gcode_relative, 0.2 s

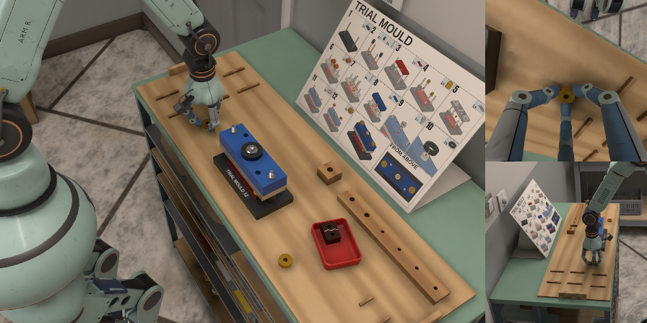R 380 -142 25, 0 0 -100, 43 90 0, 22, tips 0 -20 146, 17 9 146, -15 8 146. Base. Camera -225 -749 848, 51 42 -75, 62 -79 -2

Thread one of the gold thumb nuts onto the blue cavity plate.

G91 G1 X0.0 Y0.0 Z0.0 A0.0 B0.0 C0.0 S6.8
